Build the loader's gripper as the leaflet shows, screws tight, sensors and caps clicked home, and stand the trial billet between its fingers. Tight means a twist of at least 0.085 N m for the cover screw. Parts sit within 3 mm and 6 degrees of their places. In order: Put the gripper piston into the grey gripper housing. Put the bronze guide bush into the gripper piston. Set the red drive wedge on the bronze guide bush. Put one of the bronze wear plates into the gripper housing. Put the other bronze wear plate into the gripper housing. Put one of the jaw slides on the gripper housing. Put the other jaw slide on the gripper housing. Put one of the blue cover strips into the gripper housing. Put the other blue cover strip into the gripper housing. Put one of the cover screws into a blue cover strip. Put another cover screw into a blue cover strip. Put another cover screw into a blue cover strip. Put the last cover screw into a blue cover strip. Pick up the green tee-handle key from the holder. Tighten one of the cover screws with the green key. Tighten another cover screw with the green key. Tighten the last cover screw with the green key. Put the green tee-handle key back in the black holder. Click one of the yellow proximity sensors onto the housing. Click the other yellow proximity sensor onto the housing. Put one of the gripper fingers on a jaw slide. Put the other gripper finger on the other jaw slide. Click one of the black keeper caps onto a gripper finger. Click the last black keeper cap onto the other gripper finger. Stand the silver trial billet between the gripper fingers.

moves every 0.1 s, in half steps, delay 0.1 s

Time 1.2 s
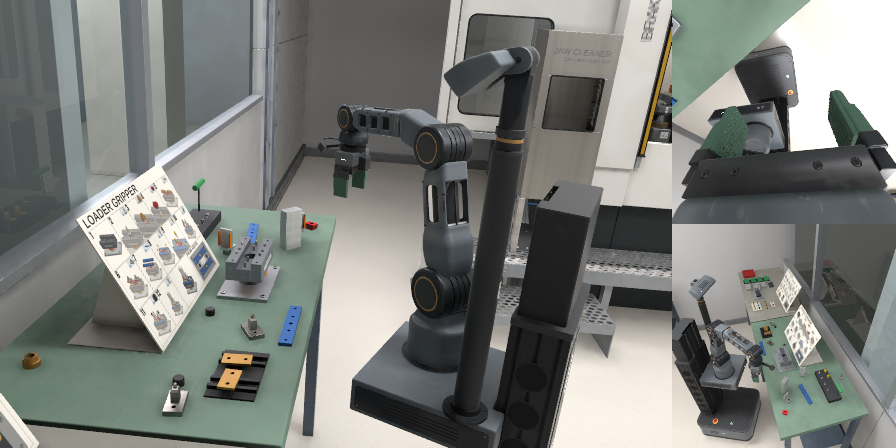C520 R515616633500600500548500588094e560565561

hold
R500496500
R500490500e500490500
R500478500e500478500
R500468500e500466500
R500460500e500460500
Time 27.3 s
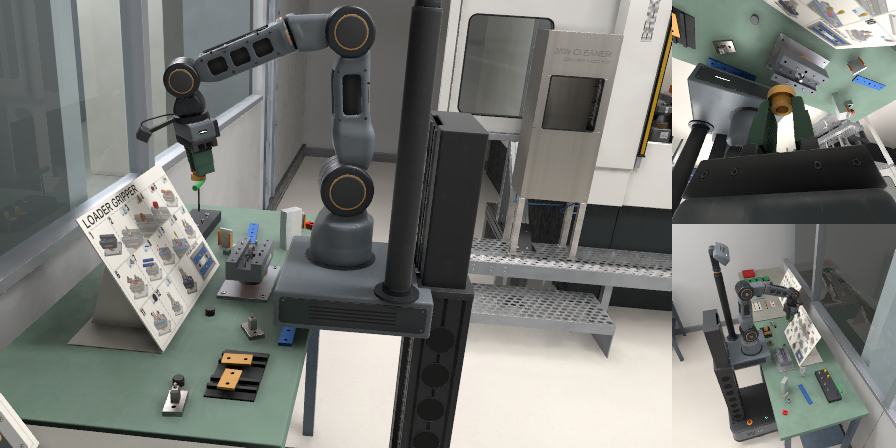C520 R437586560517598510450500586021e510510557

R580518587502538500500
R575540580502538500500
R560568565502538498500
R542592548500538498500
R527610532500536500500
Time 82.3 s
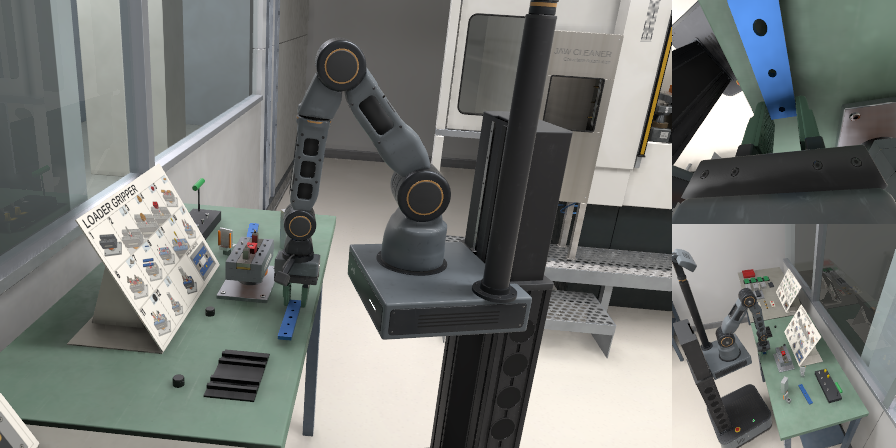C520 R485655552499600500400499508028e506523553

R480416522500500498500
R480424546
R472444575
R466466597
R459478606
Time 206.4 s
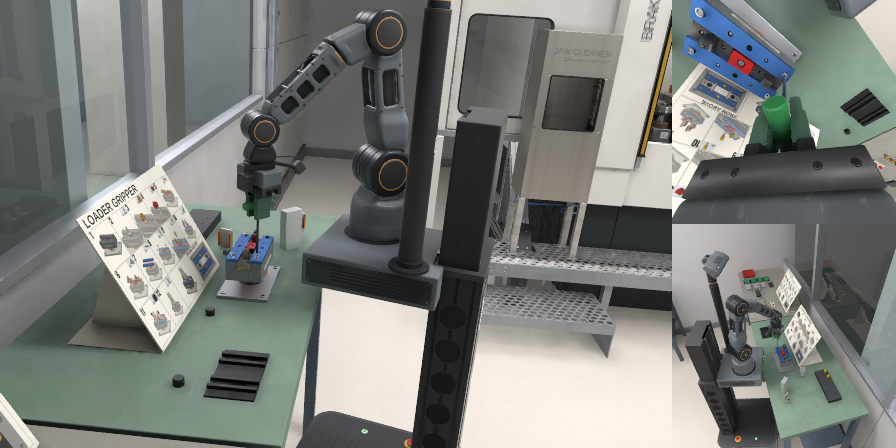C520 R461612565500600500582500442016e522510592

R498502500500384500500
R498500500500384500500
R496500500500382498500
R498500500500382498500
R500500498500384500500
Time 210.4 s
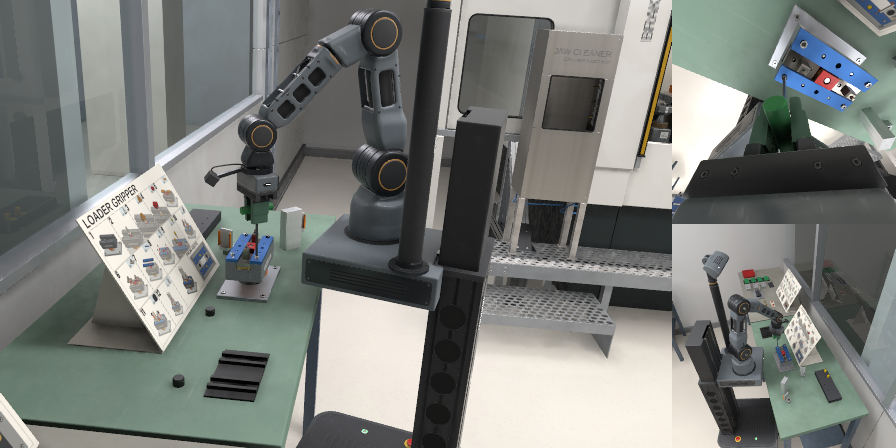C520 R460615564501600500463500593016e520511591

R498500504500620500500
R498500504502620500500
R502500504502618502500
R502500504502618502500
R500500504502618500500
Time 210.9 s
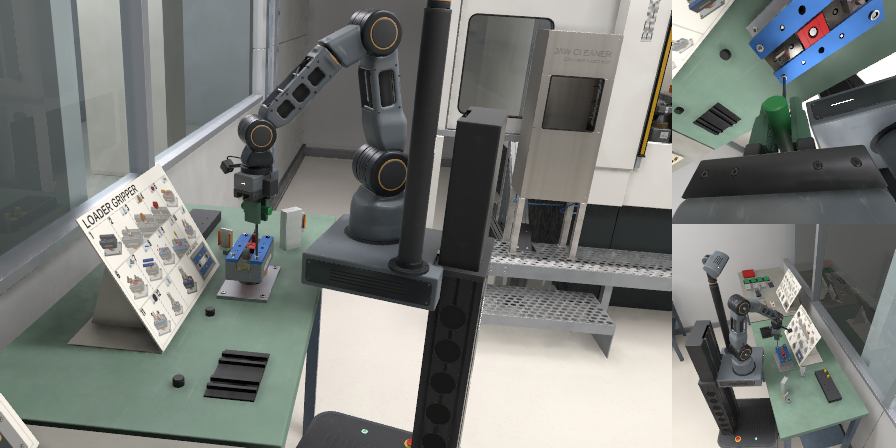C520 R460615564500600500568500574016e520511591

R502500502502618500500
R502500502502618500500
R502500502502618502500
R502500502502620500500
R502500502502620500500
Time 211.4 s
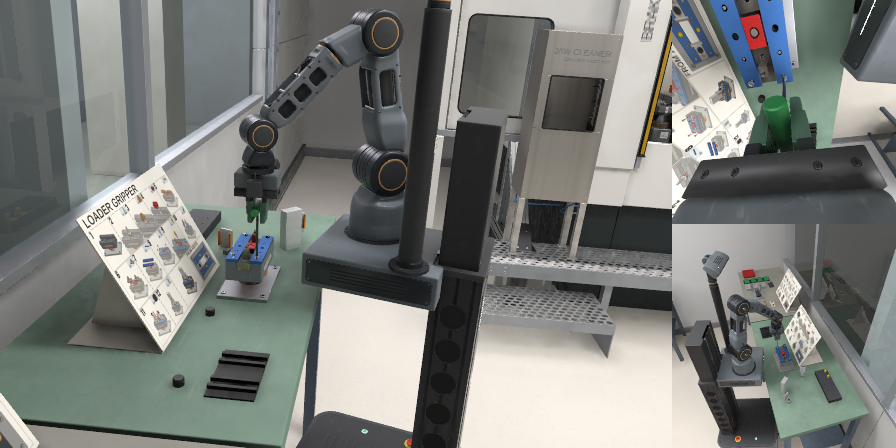C520 R461615565500600500596500472016e521511591

R502498500502608500500
R502490500502560500500
R500482502502502500500
R500486504500444500500
R498498500500402500500
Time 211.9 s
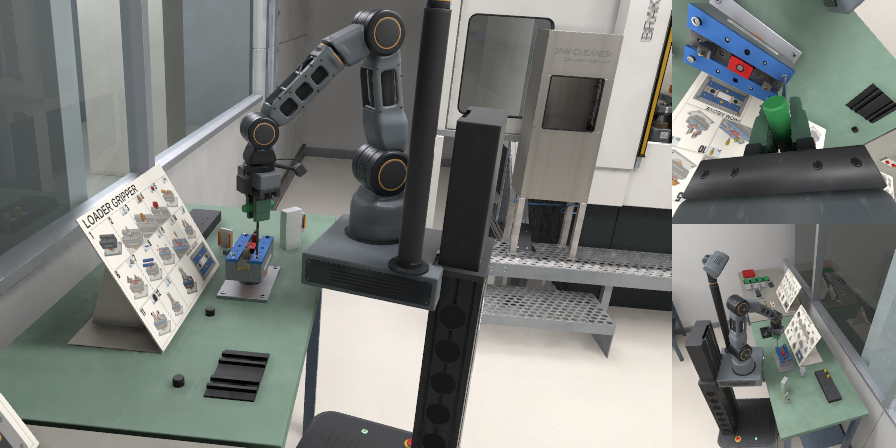C520 R461612565500600501570500429016e523510592

R498502500500386500500
R498502500500386500500
R498500500500384500500
R496500498500384498500
R496500498500384498500
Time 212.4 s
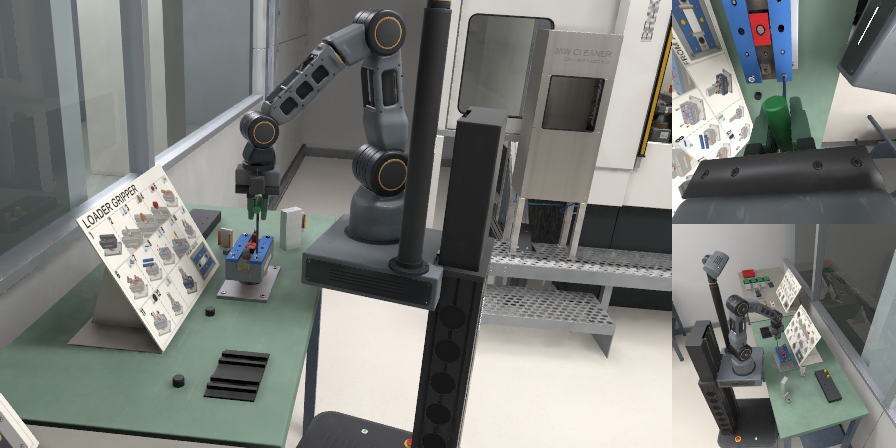C520 R461613565500600501596500527016e522510591

R498500500498384500500
R500498500498384500500
R500500498500382500500
R498500498500382500500
R500500498500384500500
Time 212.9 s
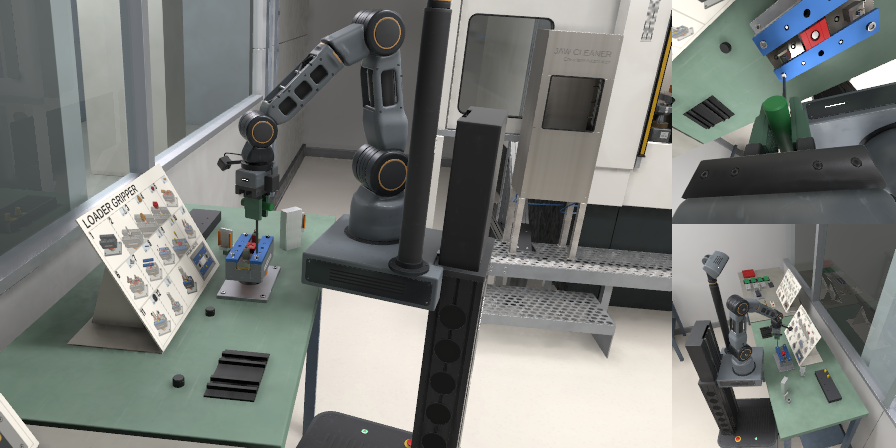C520 R460613564500600500520500598016e521511591

R502498498500384500500
R502500498500382500500
R502500498500382500500
R502500498500382500500
R502498498500384500500
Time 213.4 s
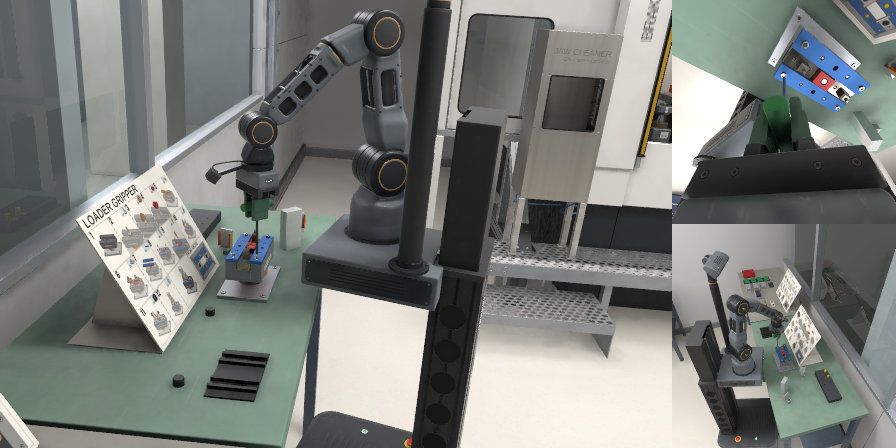C520 R460613564500600500421500562016e522510591

R502500500500384500500
R502500500500384500500
R502500502500382500500
R502500502500382500500
R502500502500384500500
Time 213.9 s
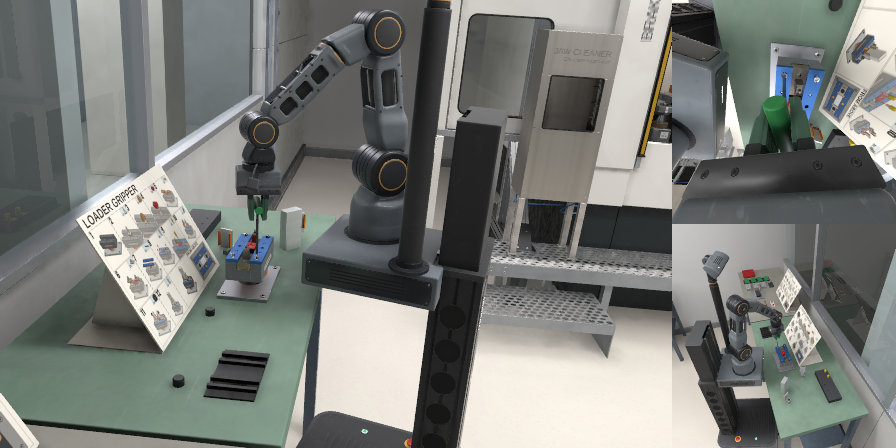C520 R461613564500600500409500458016e522510591

R502500502500384500500
R502500502500392500500
R500500502500432500500
R500498502500476500500
R500498500500496500500
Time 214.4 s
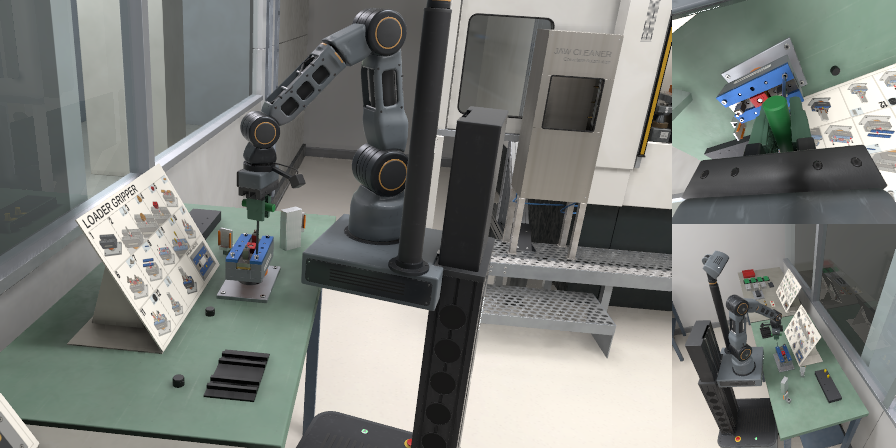C520 R461613564500600500472500404016e522510592

hold
R500502500
R500508498
R500514498500508500500
R500512498500548500500
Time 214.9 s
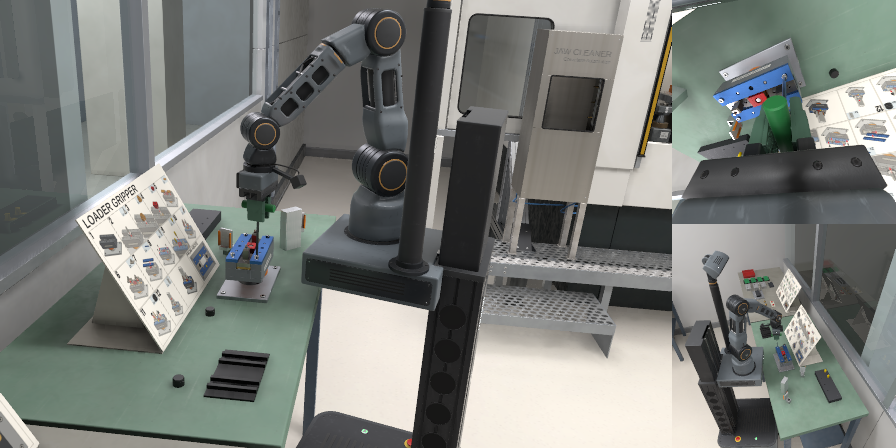C520 R461614564500600501470501405016e521511591

R500504498500594500500
R500500498500614500500
R498500498500618498500
R496500498500620498500
R498500498500620500500
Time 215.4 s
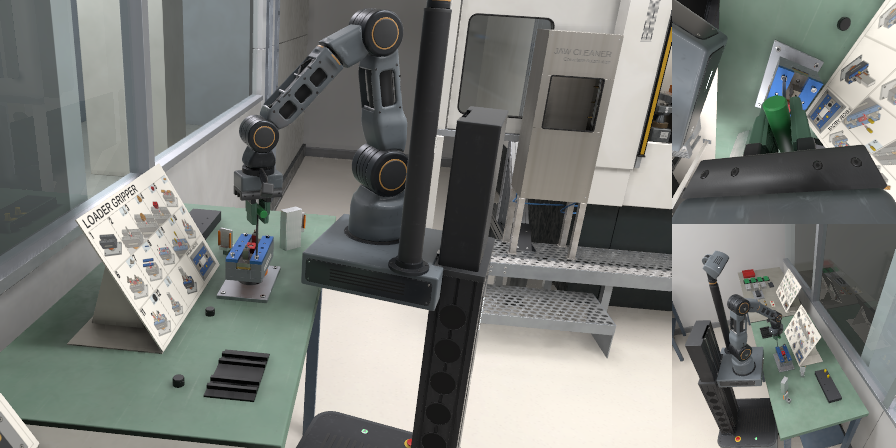C520 R461615563501600501403501475016e520511590

R500500500500618502500
R498500502498618500500
R498500502498618500500
R498500500500620500500
R498500502500618500500
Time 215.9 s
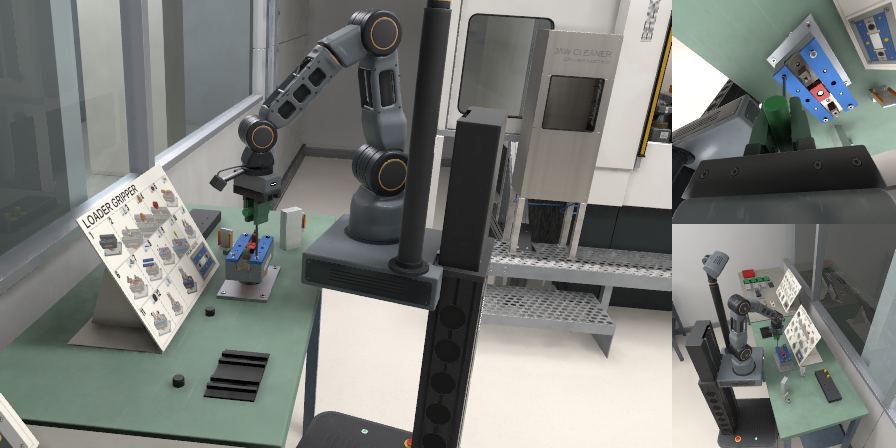C520 R460615564500600501435500576016e520511590

R498500502500618500500
R498500502500618500500
R500500502500618500500
R500500504500620500500
R500500504500620500500
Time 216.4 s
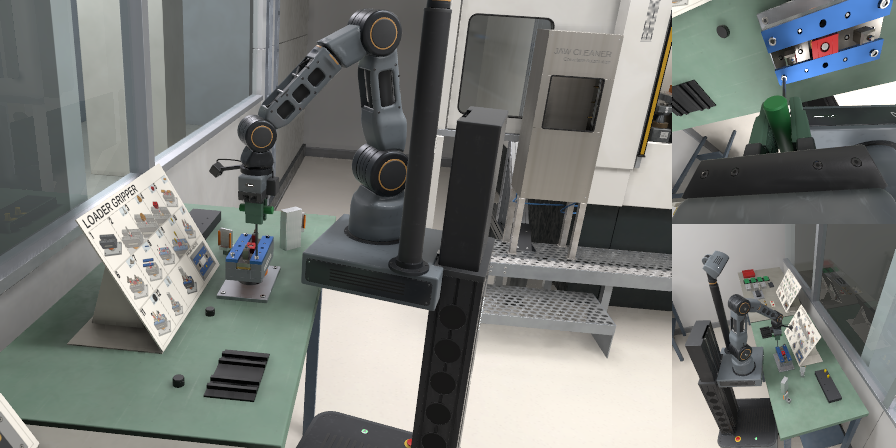C520 R460615564501600500539499592016e520511591

R502500502500618502500
R502500502502618502500
R502500502500618500500
R502500502500618500500
R502500502500620500500
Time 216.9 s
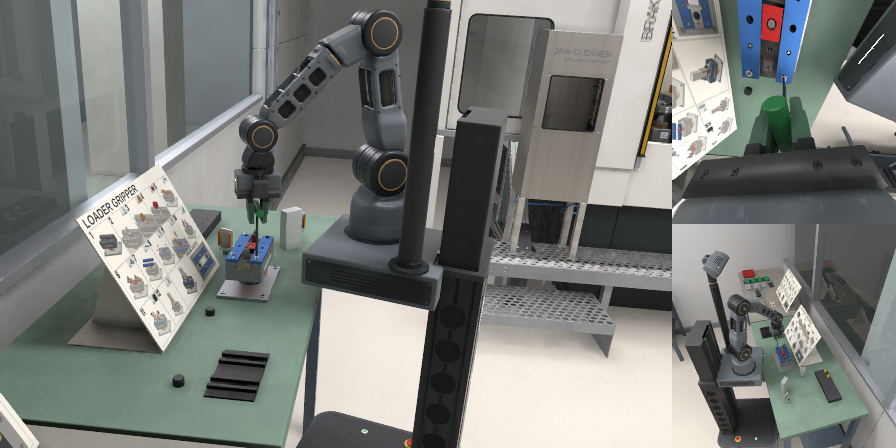C520 R461615565500600500600500505016e520511591

R502500500502620500500
R502500498502618500500
R502498498502608500500
R504490500500560502500
R500482500500502500500
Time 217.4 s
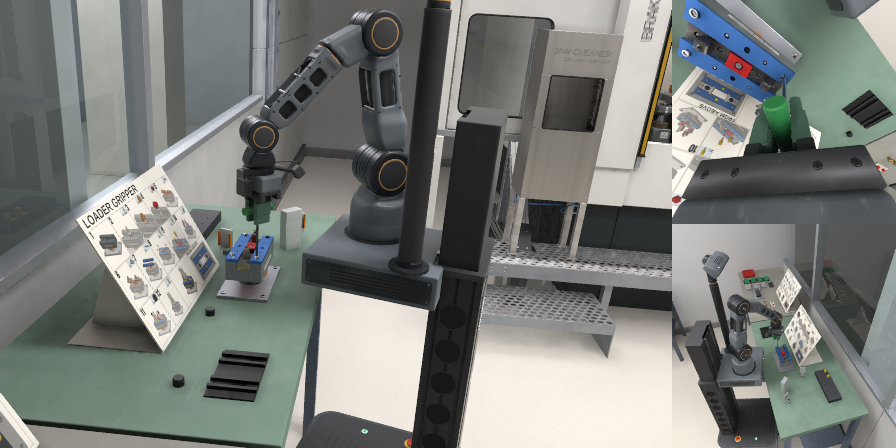C520 R461614564500600501564500423016e521511591

R500486502500444500500
R498500502500404500500
R498504502500388500500
R496500500500384498500
R496500500500384498500
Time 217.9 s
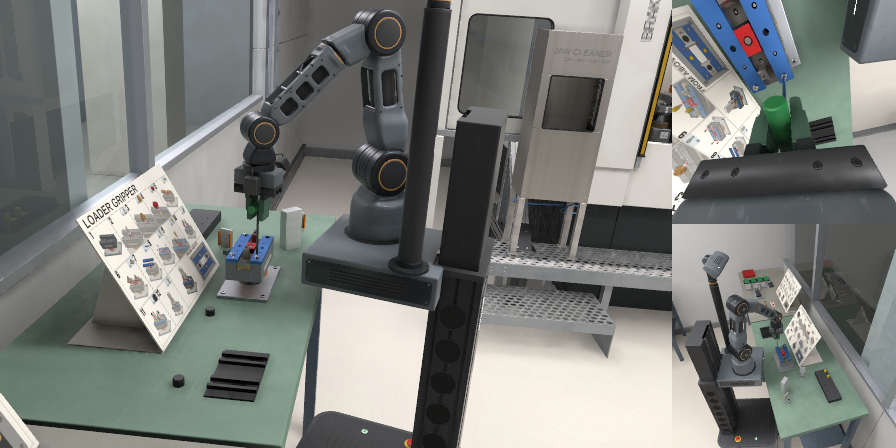C520 R461613565500600501600500494016e522510591

R498500500500384500500
R498500500498382500500
R498498500498382500500
R498500498500384500500
R498500498500384500500
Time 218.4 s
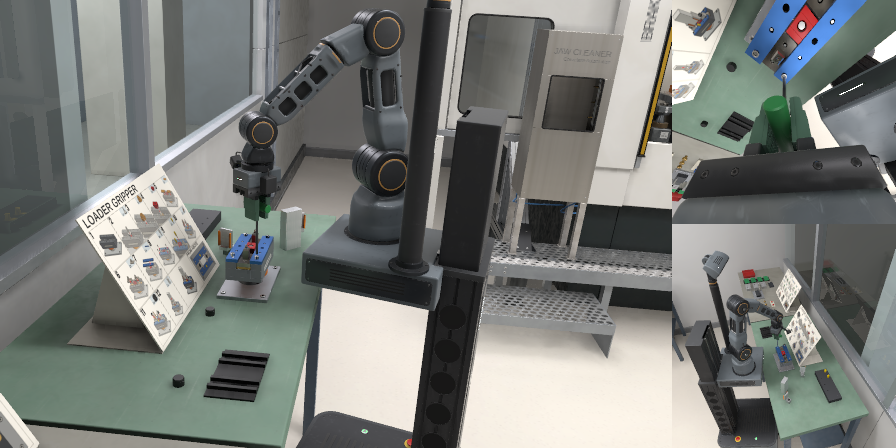C520 R460613564500600500550500586016e521510591

R500500496500384500500
R500500496500384500500
R500500498500382500500
R502498498500382500500
R502498498500382500500
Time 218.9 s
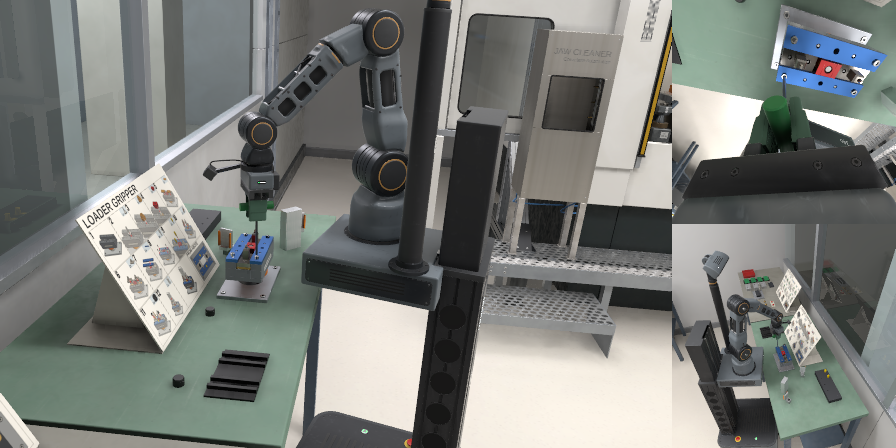C520 R460613564500600500446500584016e521511591

R502500498500384500500
R502500498500384500500
R502500500500384500500
R504500502500382500500
R504500502500382500500
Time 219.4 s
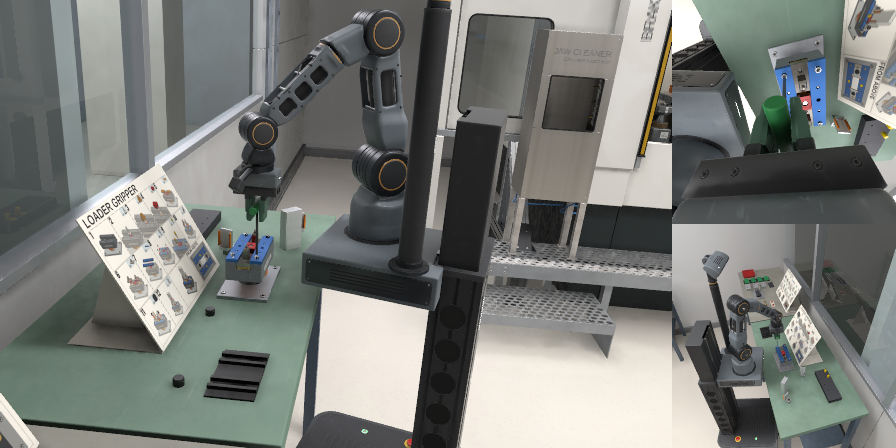C520 R461613563500600500401500490016e521511591

R502498500500384500500
R502500502500384500500
R502500502500382500500
R502500502500392500500
R500500502500432500500
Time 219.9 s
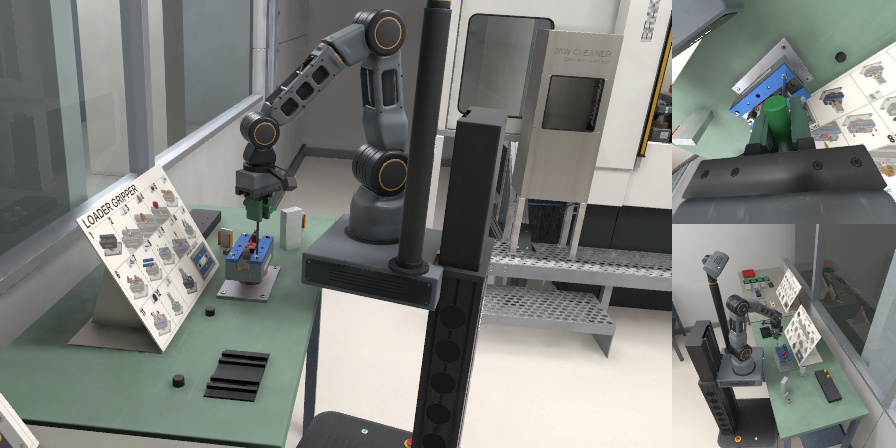C520 R462613564500600501468501405016e522510591

hold
R500500500500496500500
hold
hold
R500506500
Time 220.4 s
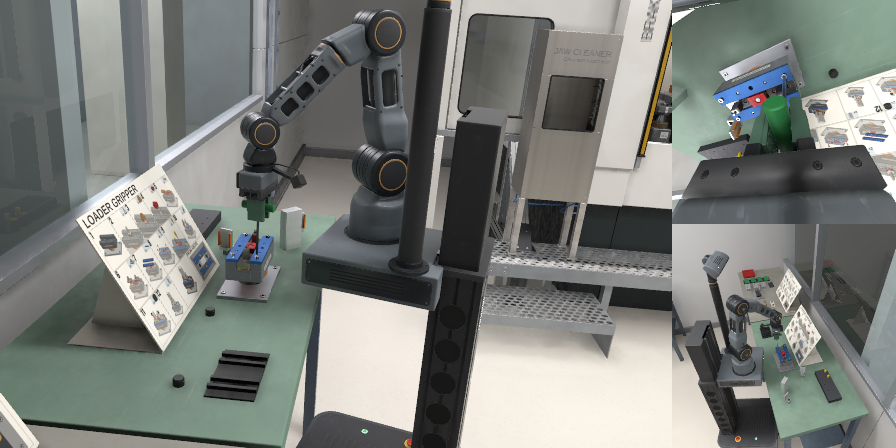C520 R461613564500600501473501404016e522510591

R500512500500508500500
R500510500500548500500
R500504498500594500500
R500500498500614500500
R498500498500618498500
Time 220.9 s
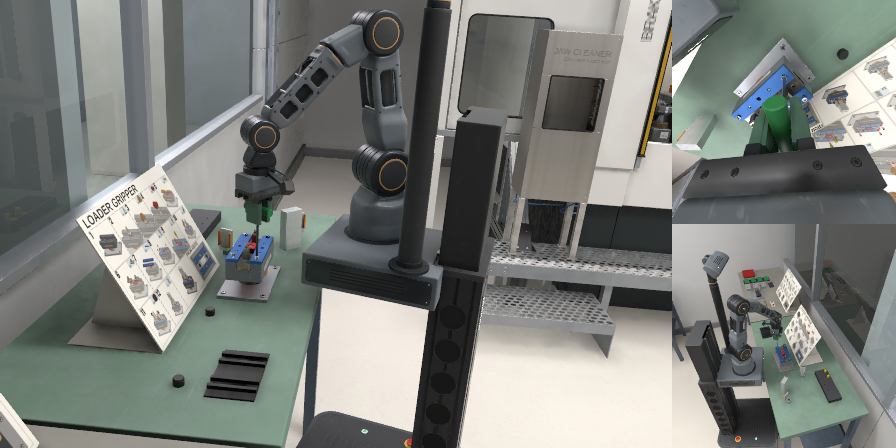C520 R461615563500600501424500435016e521511591

R498500500498618498500
R498500498500618500500
R498500500500618500500
R498500500500618500500
R498500500500620500500
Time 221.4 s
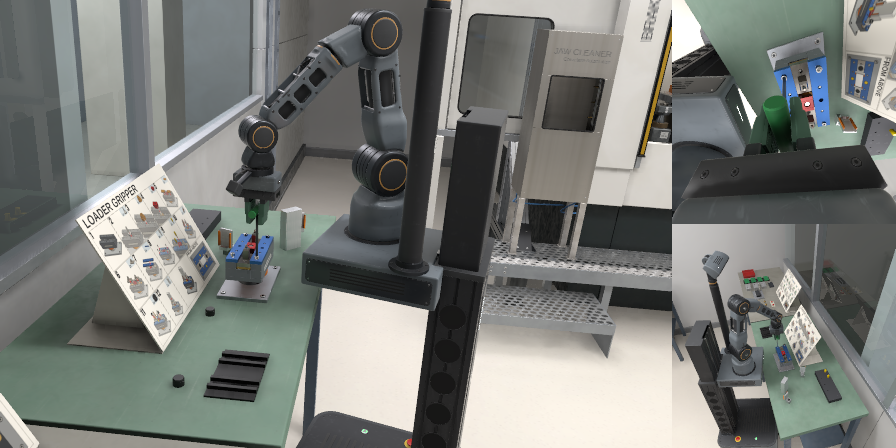C520 R460615563500600501408500540016e520511590

R498500502500618500500
R498500504498618500500
R498500504498618500500
R500500504500618500500
R500500502502618500500
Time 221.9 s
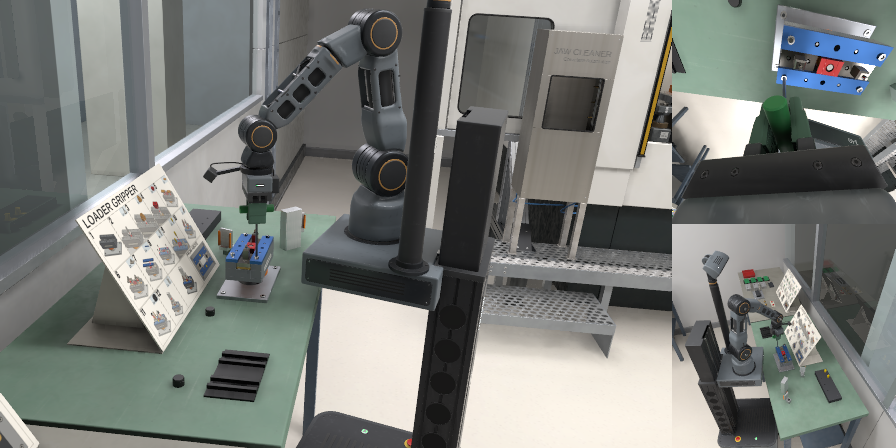C520 R460615564500600500495500600016e520511591

R500500502502618500500
R502500504500618500500
R502500504500620500500
R502500502502620500500
R502500502502618500500
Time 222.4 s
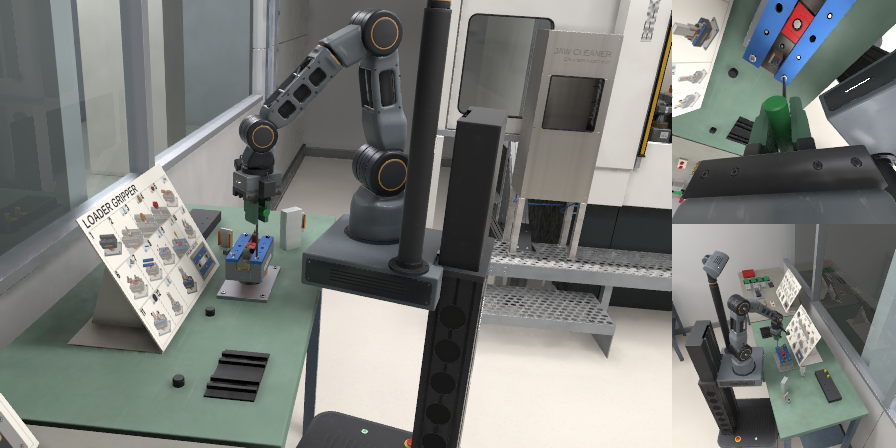C520 R460615565500600500588500548016e520511591

R502500504500618500500
R502500502500618500500
R504500500502618500500
R504500500502618500500
R504498500500608500500
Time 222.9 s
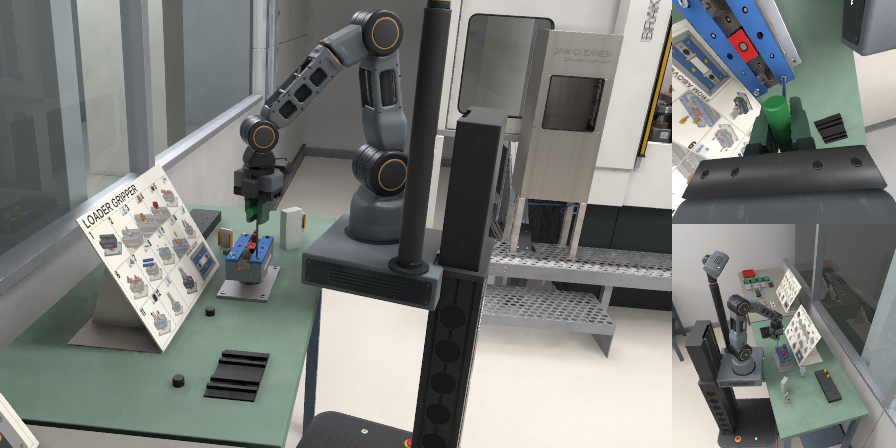C520 R461615564500600500582500443016e521511591

R502490502500560500500
R500482500502502498500
R498488500502444498500
R498498500500404500500
R498502500500388500500
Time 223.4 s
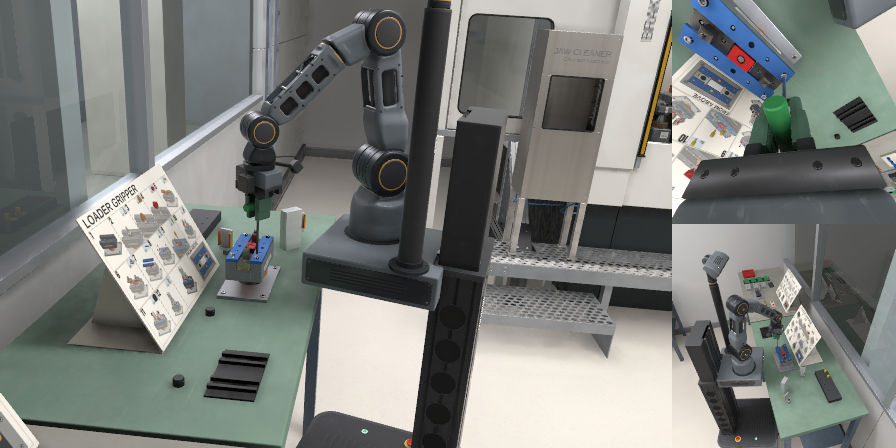C520 R461613565500600501588500453016e522510592

R498500502500384500500
R496500502498384500500
R496500500498384500500
R498500498500384500500
R498500498500384500500
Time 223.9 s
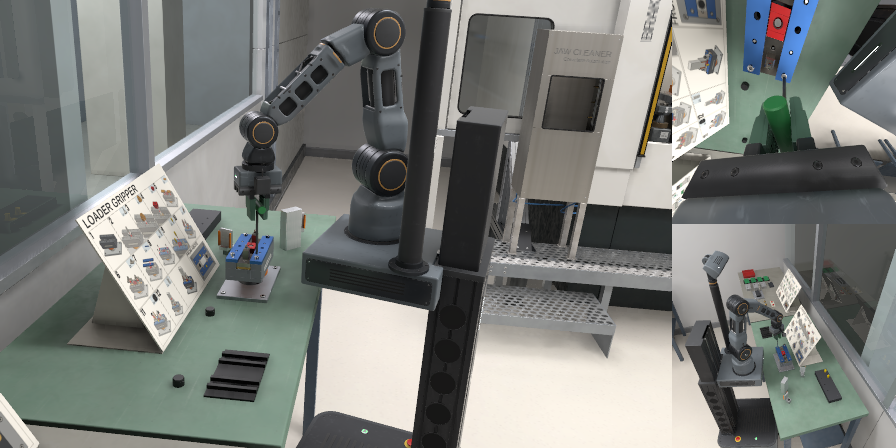C520 R460613565500600500582500557016e522510591

R498500498500382500500
R498500498500382500500
R500500498500382500500
R500500496500384500500
R500500496500384500500
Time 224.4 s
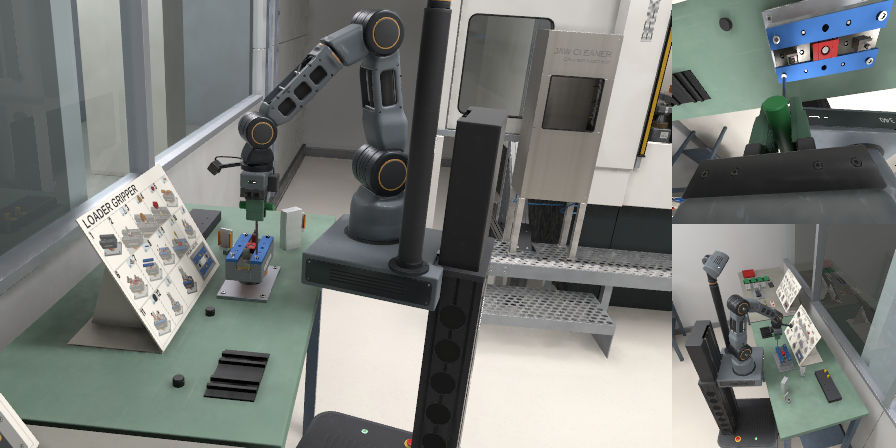C520 R460613564500600500486500599016e521511591

R502498498500384500500
R502498498500384500500
R502500498500384500500
R502500498500382500500
R502500500500382500500
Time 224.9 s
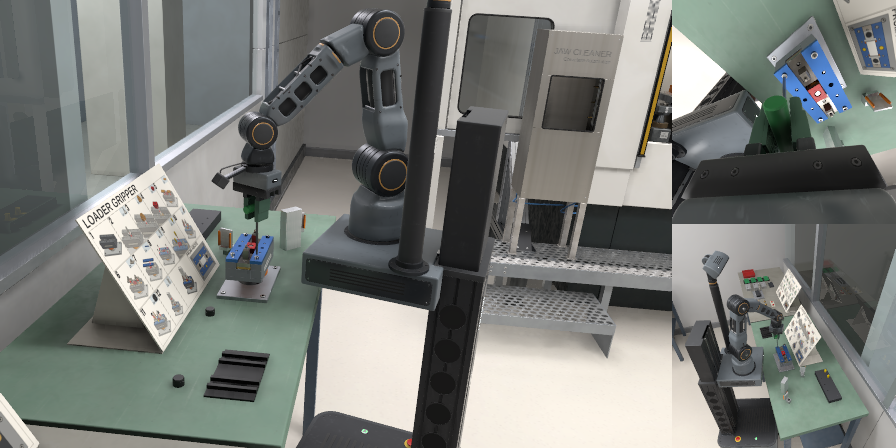C520 R460613563500600500405500532016e521511591

R504500502500384500500
R504500502500382500500
R502500500500382500500
R502500502500384500500
R502500502500384500500
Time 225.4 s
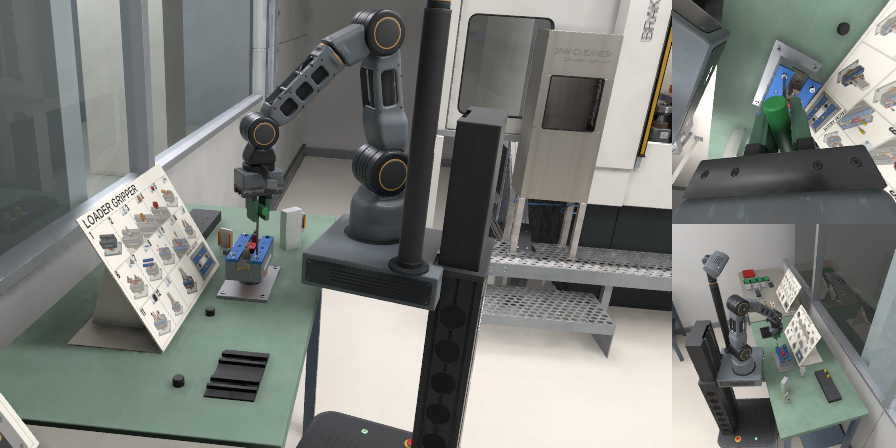C520 R461613563500600500428501430016e522510591

R502498504500392500500
R502498502500432500500
R500500500500476500500
R500500500500496500500
hold
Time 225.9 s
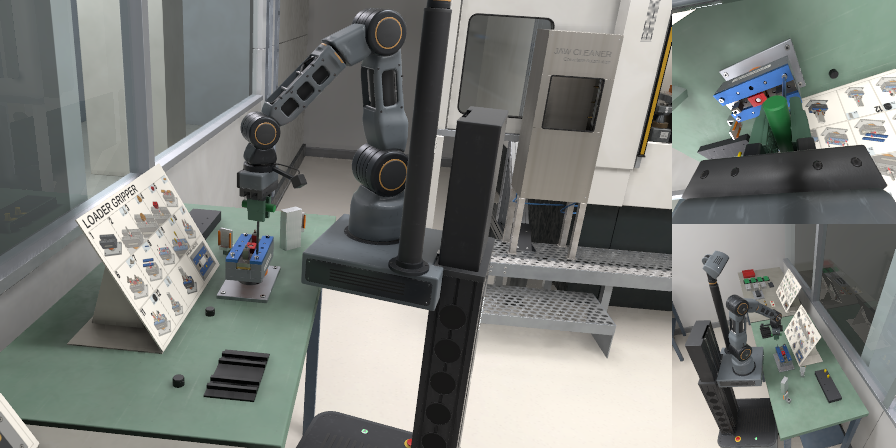C520 R462613564500600501473501404016e522510591

R500502500
R500508500
R500514500500508500500
R498510500500548500500
R500504498500590500500
R498500498500612500500
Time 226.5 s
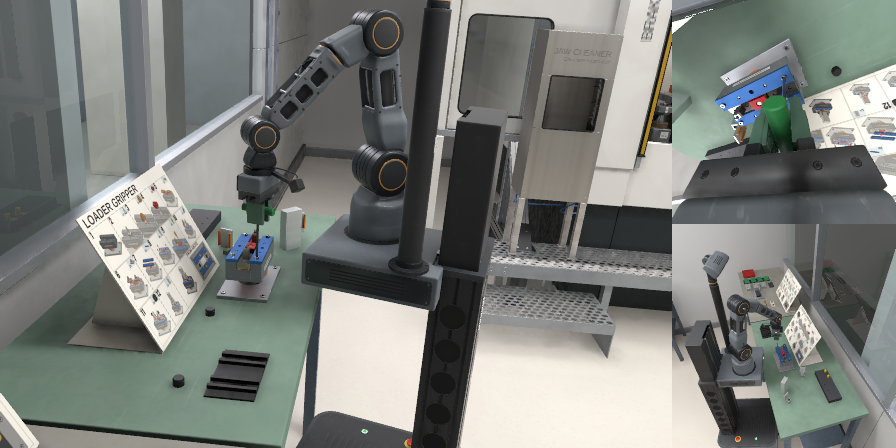C520 R461615564500600500450500413016e521511591

R498500498500616500500
R498500498500616500500
R498500498500616500500
R496500502498616500500
R496500502498616500500
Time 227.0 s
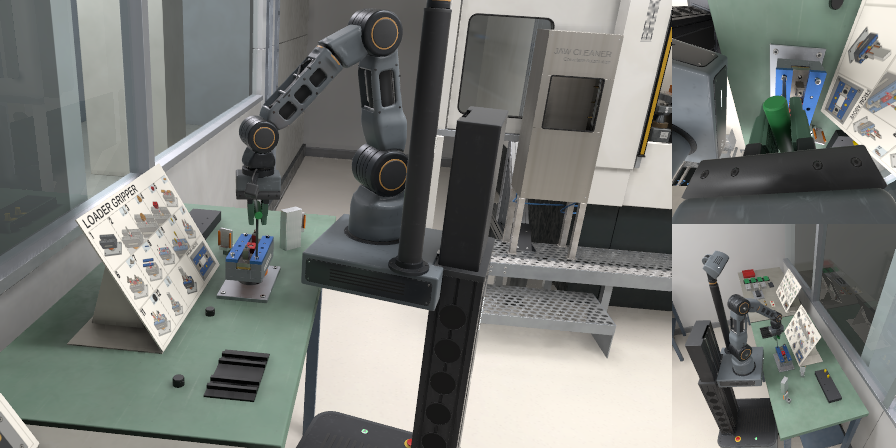C520 R461615563500600501400500503016e520511590

R496500500500618500500
R496500500502616500500
R496500502500616500500
R498500504500616502500
R498500504500616502500
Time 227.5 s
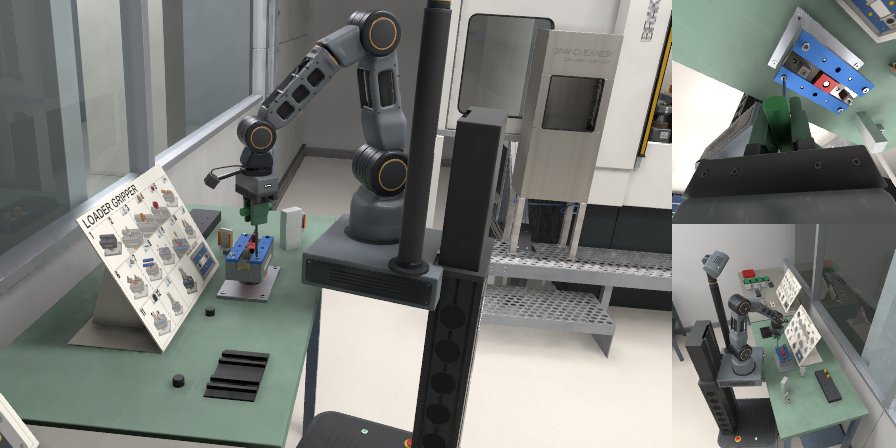C520 R460615564501600500457500591016e519511590

R500500504500616502500
R498500504500616500500
R498500504502616500500
R500500504502618500500
R502500504502616502500
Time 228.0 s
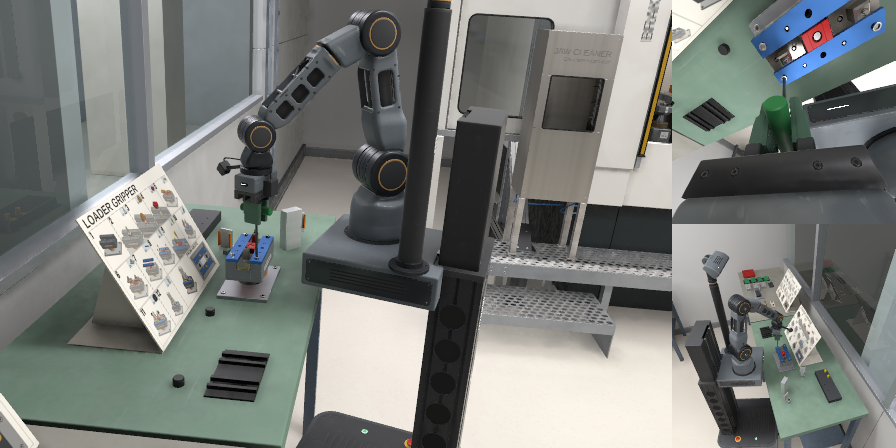C520 R460615564501600500561499579016e519511591

R502500502502616502500
R502500502502610502500
R502500502502578502500
R502500504500546502500
R500500502500522500500
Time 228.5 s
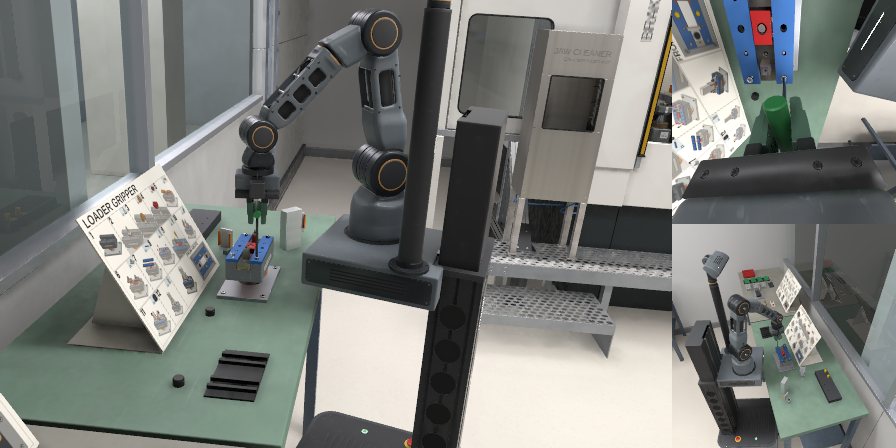C520 R461615565500600500600500502016e521511591

hold
hold
R500500502502484500500
R500498502500470500500
R500486502500478500500
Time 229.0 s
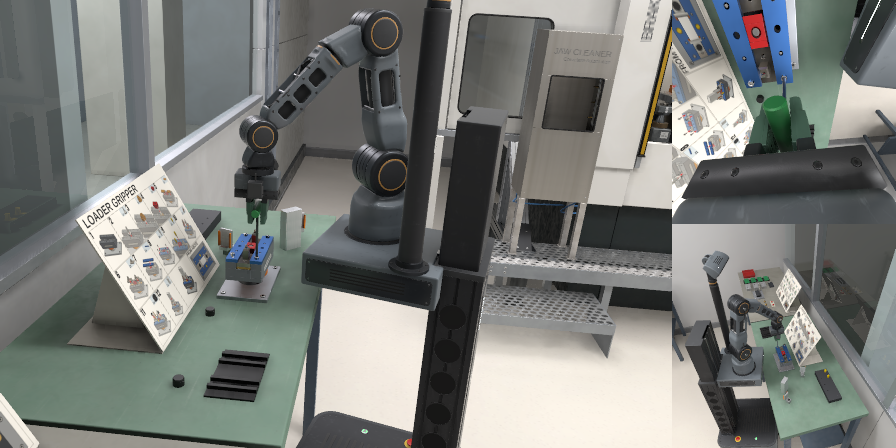C520 R461615565500600500600500504016e520511591

R500472500502488500500
R500470500502470500500
R500474500500442500500
R498476500500418500500
R494478501500402498500
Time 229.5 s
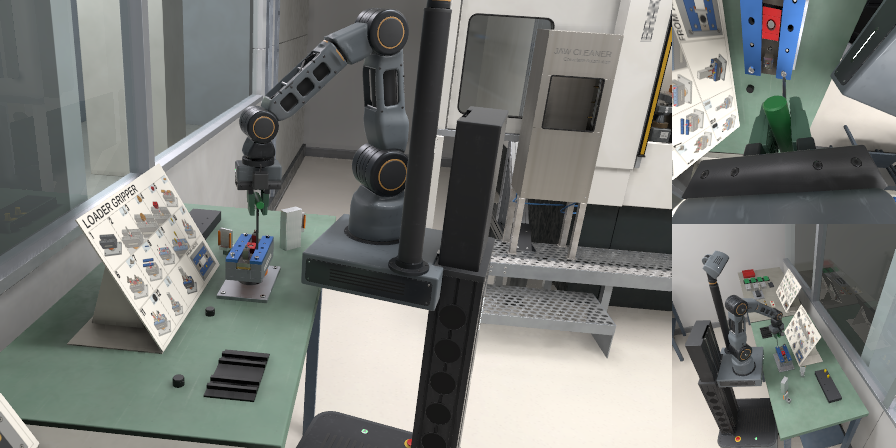C520 R461609565500600500592500540016e525510593

R490480499500392498500
R490482501500390500500
R486482501500390500500
R484486501500392500500
R478492500500392498500
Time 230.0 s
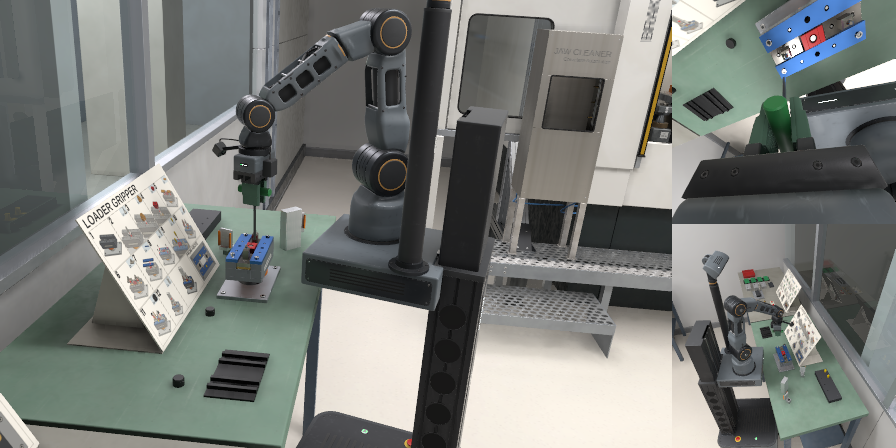C520 R458604565500600501515499599016e525510593

R478494500500390498500
R478498500500390500500
R480502498500390502500
R478506498500390500500
R480510500500390500500
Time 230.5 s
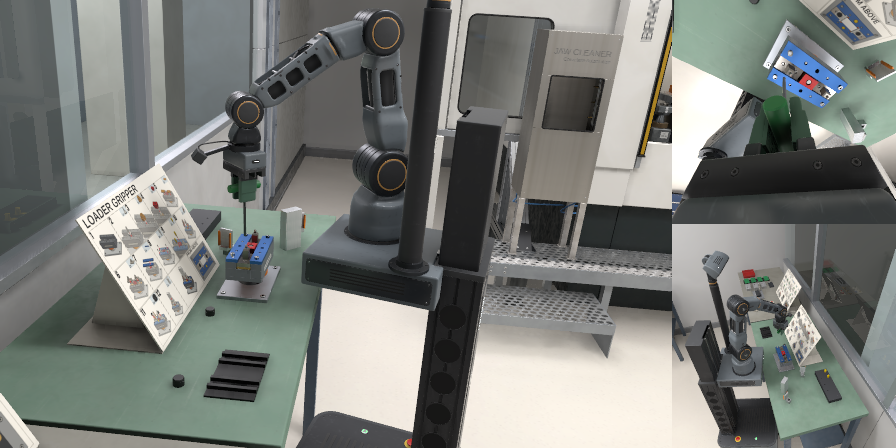C520 R452603565500600501423499564016e520511591

R484514501500390500500
R488516501500390500500
R490520501500390500500
R492522501500392500500
R496520500500400500500
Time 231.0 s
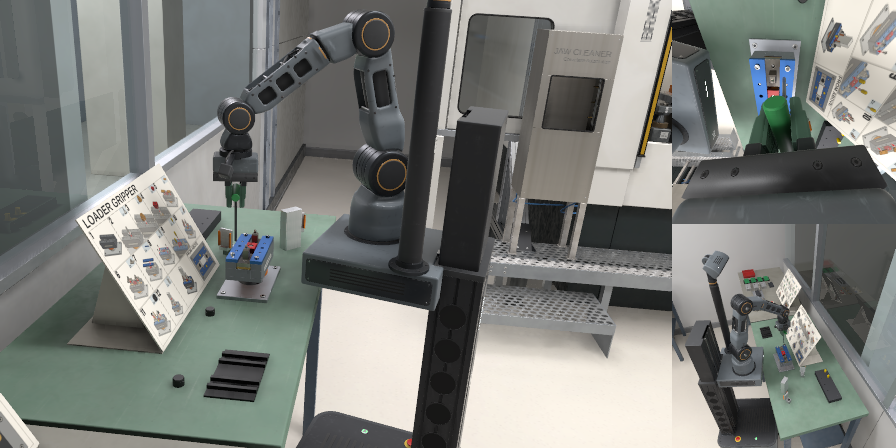C520 R448608565500600501406500466016e515512589

R498516500500414500500
R498514500500440500500
R498514500500464500500
R500510500500482500500
hold
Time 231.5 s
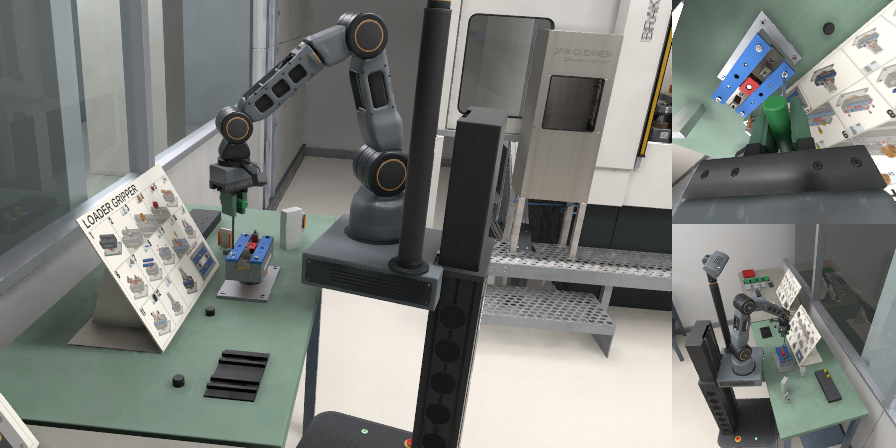C520 R447612565500600501441501419016e512512588

R500500500500498500500
R500500500
hold
hold
R502500498
R502504496
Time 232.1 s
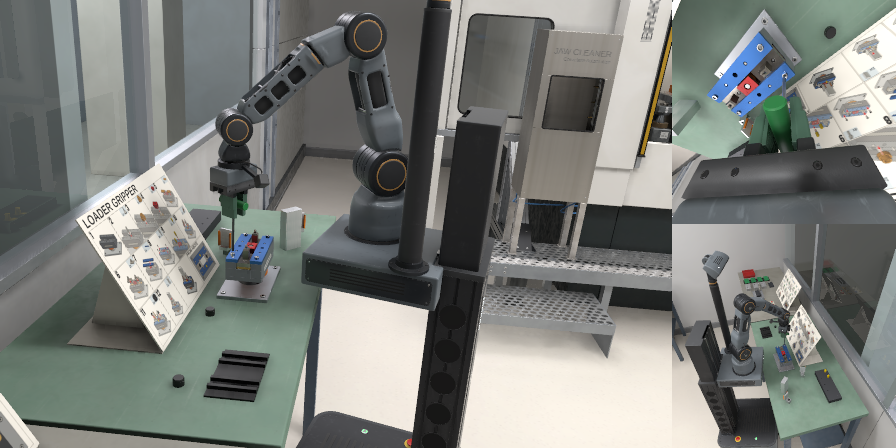C520 R447613565500600501442501418016e512512588

R500508496
R500512498500508500500
R498508498500546500500
R500504498498588500500
R498500498498610500500
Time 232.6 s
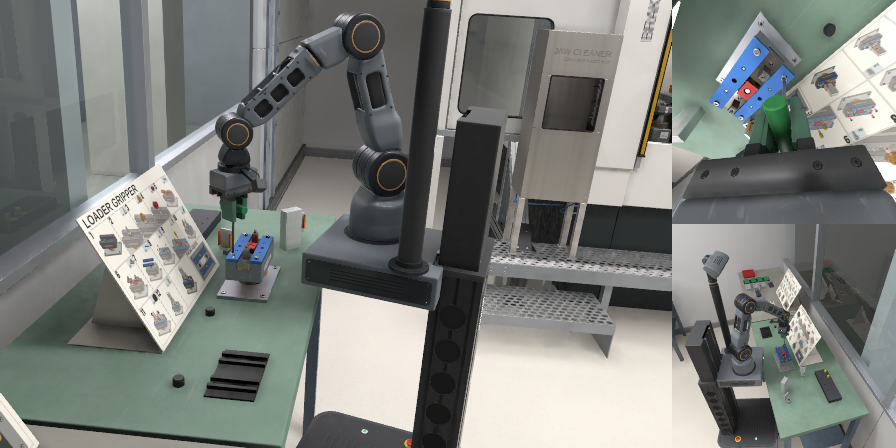C520 R447614564500600501425501434016e511513588

R498500498498612500500
R498500500498612500500
R498500500498614500500
R498500500498614500500
R498500500498612500500
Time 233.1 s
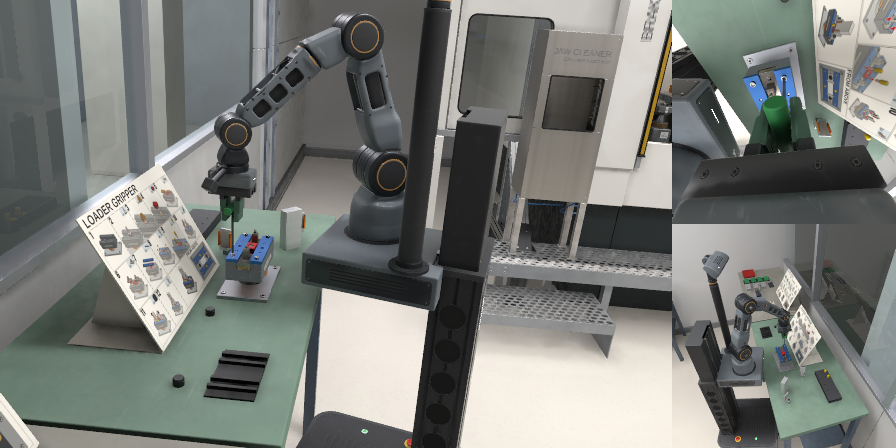C520 R446615564500600501410499543016e510513588

R498500502498612500500
R498500502498614500500
R498500500500614500500
R498500502500612500500
R498500504498612500500
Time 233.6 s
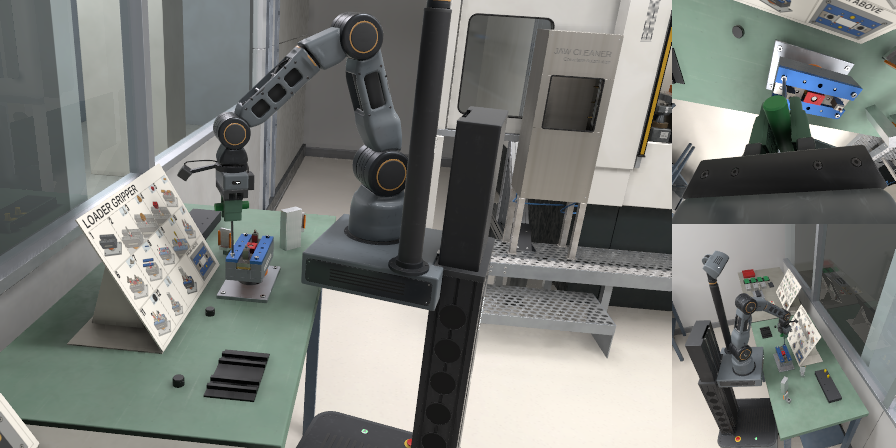C520 R446615565500600501483499599016e510513588

R500500504498614502500
R502500502500612502500
R502500502500612502500
R502500504498612500500
R502500504498612500500
